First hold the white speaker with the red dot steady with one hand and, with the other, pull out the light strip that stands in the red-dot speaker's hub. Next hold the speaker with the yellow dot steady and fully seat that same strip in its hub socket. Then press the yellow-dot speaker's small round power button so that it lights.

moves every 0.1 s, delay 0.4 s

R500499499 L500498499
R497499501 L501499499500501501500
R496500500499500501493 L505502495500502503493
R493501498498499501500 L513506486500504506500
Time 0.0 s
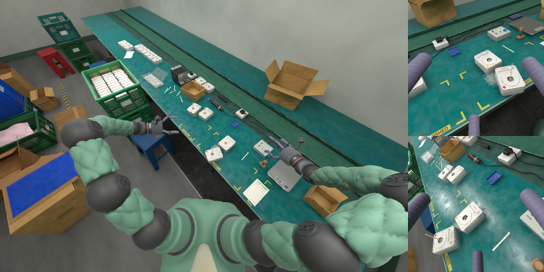C556 R595666350467534588594500535102e597568259 L459666378595522521527466410102e407586308

R488503498496499502489 L520510479501507509486
R481506499495499503500 L526514473501509513500
R475508499493499504488 L529517470502511516491
R469510499491498505500 L529518468503513517500
R464511499490497505485 L528518469505514518493
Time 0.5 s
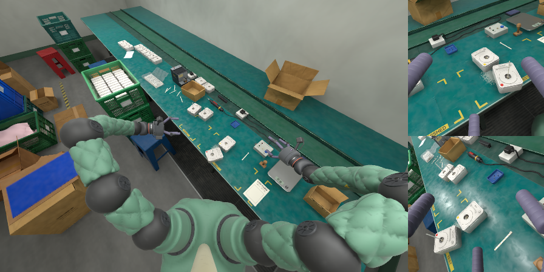C556 R594666350466535587593501536093e597568259 L461667375595526518526467409097e408585308

R461512498489497505500 L525517471506514517500
R460513497488497505485 L522516473507514517493
R460513496488497504500 L520514475508514516500
R460512496488496504485 L518512479509514516494
R460513495488496503500 L517511482510514515500
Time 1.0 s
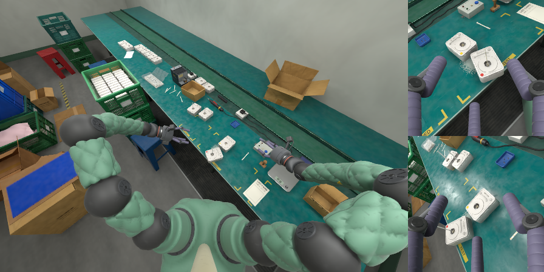C556 R582671351461543582592512537065e595567261 L473675363588547504517477404074e414579306

R460513495488496503484 L516510485511514514494
R460513495488497502500 L515509488512514513500
R460513494488497501482 L515507490513514513495
R461513493488496500500 L515505493514514512500
R461513493488496499485 L515504496514514511494
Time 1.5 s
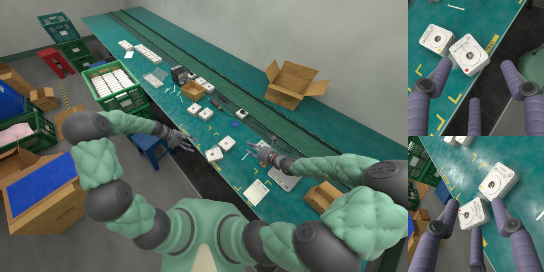C556 R565677350455554571589524539041e591567265 L481681354575566494500491400060e421574304

R463515495489496498500 L516502499515513510500
R464517496490497498496 L517499503516513509495
R468520499492498498500 L519496506517513508500
R472523500493498499495 L521495508517513508495
R477525503495499499500 L522497509517513507500
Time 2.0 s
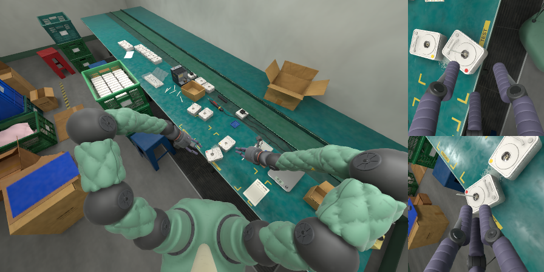C556 R548683348451565558587532538008e587566271 L488685351560580495480509403044e428570302

R481527505496499499500 L523499510517513507496
R485526506 L524506510517513506500
R487525507 L526514510516513506500
R490522506 L524524509513510505500
R492519505 L521530508509507504500
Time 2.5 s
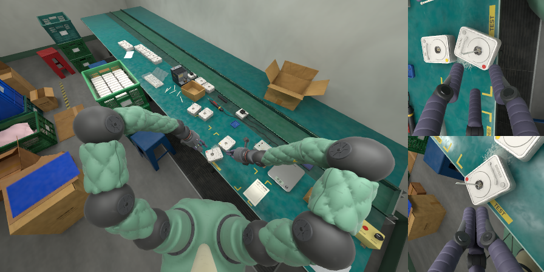C556 R535693348451572549586534537002e583571281 L497684354550586505459528413032e435567301

R495513504 L514530505
R497508502 L509523502
R498504501 L504513501501500500500
hold
L500501499
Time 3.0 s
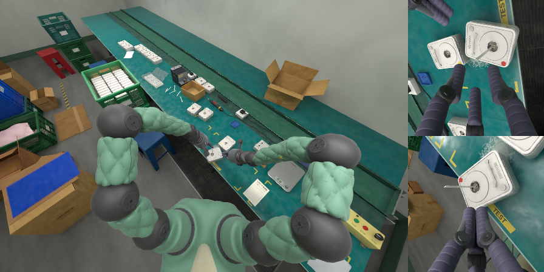C556 R530704351451573547586534537002e580580289 L507693358545588514444540427030e443570306

hold
hold
hold
hold
hold
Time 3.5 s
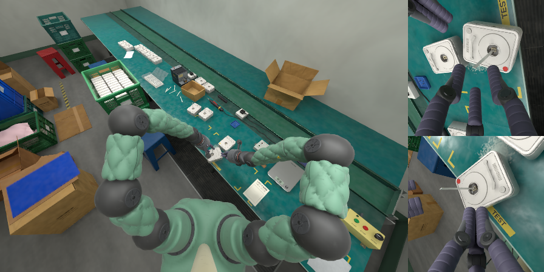C556 R530706352451573548586534537002e580582291 L508698359544588515443540428030e446574310

R499497498 L499497498
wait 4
R498502501 L500501500
R495507503 L501505501
R490516507 L503512502
R486525511500501500500 L504518503500501500500
R483532514 L506523504
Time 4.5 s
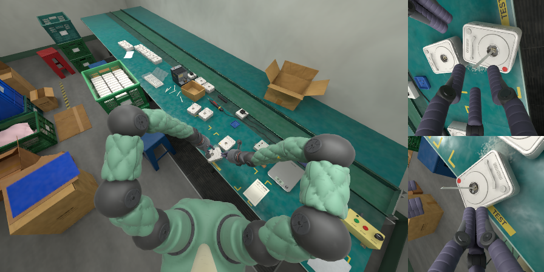C556 R530705352451573547586534537002e580582291 L508698359544588515443540428030e446574310

R482536515 L507524505
R486534511e491534525 L508523503
R491529507 L509520503
R496521502 L509518502
R499514500 L508515503
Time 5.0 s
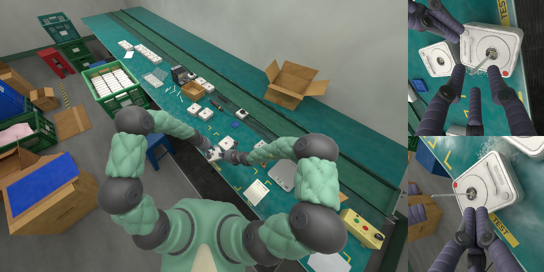C556 R526713355451573547587534537002e577589296 L510704360544588514443540428030e448579314

R500510499 L506512502
L504509502
L503505502
R500510499498501499500
hold
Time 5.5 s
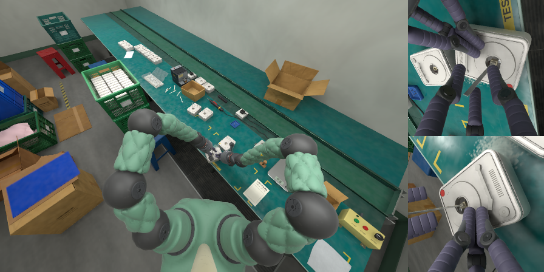C556 R522724359451572548586534537002e575599304 L514713362544588514443540428030e452587319

L500499500
hold
hold
hold
hold
L500499501
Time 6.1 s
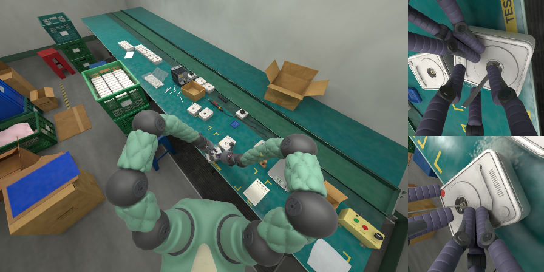C556 R522724360450572549586534537002e575600304 L515716363544588514443540429030e453589321

hold
hold
hold
L500499500500500500470
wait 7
L501498501
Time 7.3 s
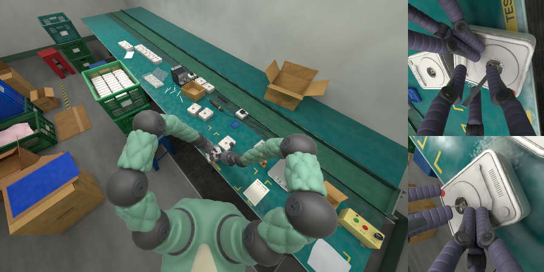C556 R522724360451572549586534537002e575600304 L515716364544588514443540429021e453589321

hold
hold
L501495501
L501491501
L501485501
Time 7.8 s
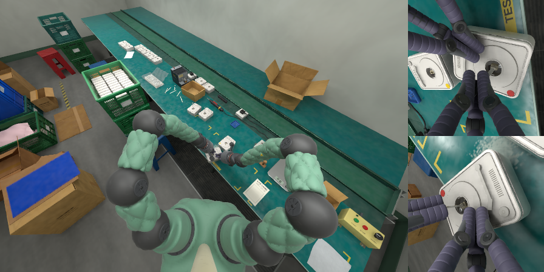C556 R522724360451572549586534537002e575600304 L515716363544589514443540428004e453589321

L500483500
L500483499
L500484500
L500489499
hold
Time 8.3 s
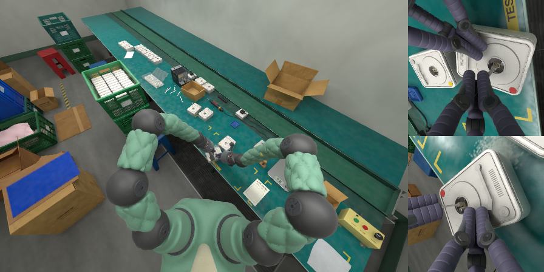C556 R522724360451572549586534537002e575600304 L515713364544588514443540429004e453588321

hold
L500499500
hold
hold
R500504499 L503497503500499500500
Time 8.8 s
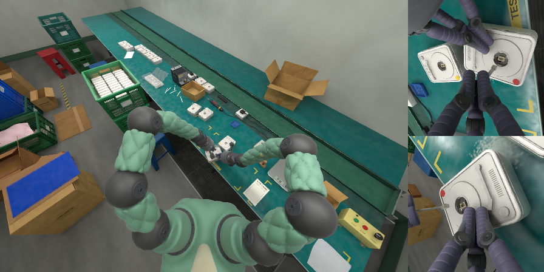C556 R522724360451572549586534537002e575600304 L515708364544588514443540429004e452583319

R501497501 L508494507500496500500
R507486507500502500500 L517492514501492500500
R514475515501504501500 L524492520501489499500
R521474521503505502500 L527494521501487499500
R524483523502505502500 L526496521500487499500
R525491524503506502500 L524497520500488499500
R526495527503506502500 L525498521500488500500
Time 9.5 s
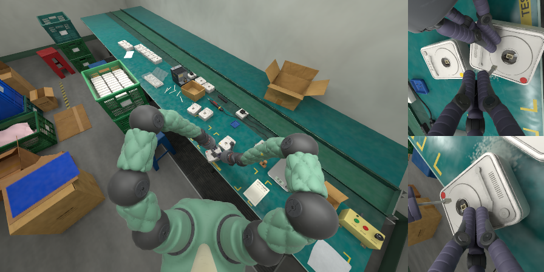C556 R523722360452573549587534535002e575598303 L518707366544588517447540425004e454582318

R531495532504508502500 L529499525501485500500
R536496537504509503500 L532502527501483500500
R536501537504509503500 L531507527501484499500
R532506533503507503500 L526512523500486499500
R522510523503505502500 L517514515500490499500
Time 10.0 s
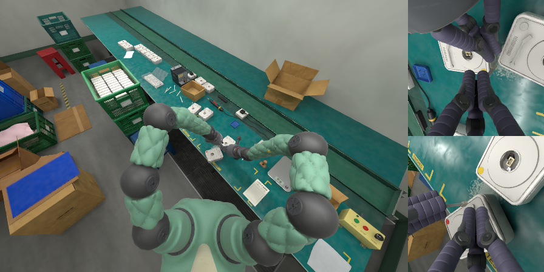C556 R534716371454569555589536529002e579595302 L529706375540588524461540417004e463584322

R513510513 L509512507
R505507505501502500500 L503507502
hold
hold
hold
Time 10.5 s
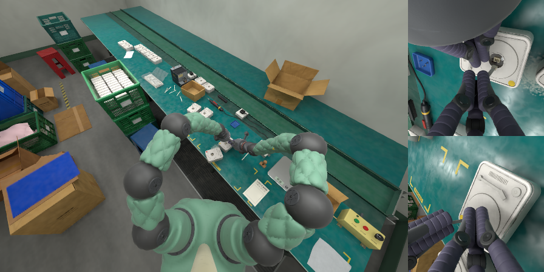C556 R546718384457564563590539522002e584601305 L540710385535588532479541411004e473594321

hold
hold
hold
hold
L498498498
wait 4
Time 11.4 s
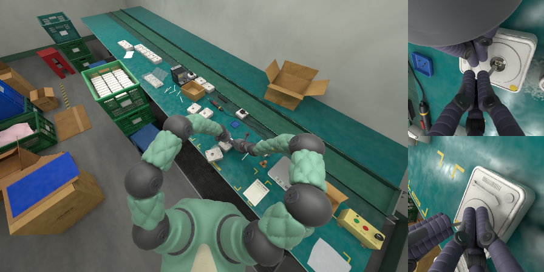C556 R548720385458564564590538521002e585603306 L541712385535588532480541411004e475597322

R499502498
R499506497 L499500499
R499511496500501500500 L499501499
R500514497 L500502499500500501500
R499513497 L500502499
R499510498 L500502498
R499510498 L499502499
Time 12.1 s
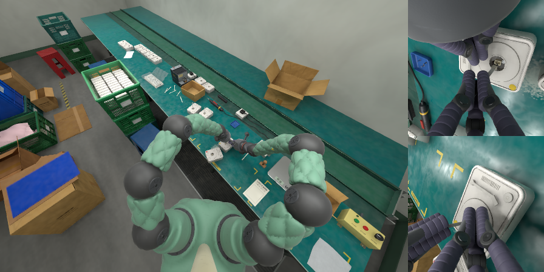C556 R548721385458564564590538521002e585604307 L541712385535588532480541411004e474597322

L499503500
hold
hold
L500499500
hold
